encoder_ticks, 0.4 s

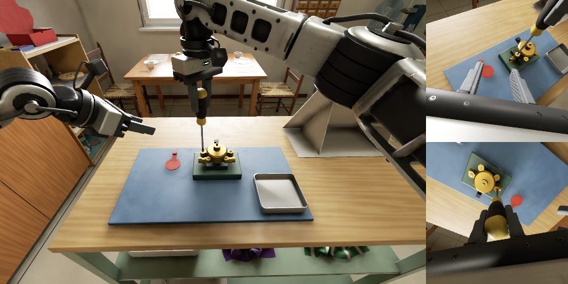R joints 100 4 -82 55 -87 103 -166, 532 -17 260, 0 0 -100, -62 78 0, 29. L joints 88 60 -84 115 -98 46 11, 503 132 225, 51 -55 -67, -74 -68 0, 48. Torso joints 456. Base. Head -6 40. Camera 124 -8 478, 76 -8 -65, -10 -100 0
3183,2098,1119,2677,1057,3219,154,29,3045,2728,1090,3355,936,2575,2170,48,456,0,0,2048,1984,2507

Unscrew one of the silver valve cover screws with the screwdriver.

3195,2094,1122,2668,1063,3229,287,19,3045,2728,1090,3356,936,2575,2170,48,456,0,0,2048,1983,2507
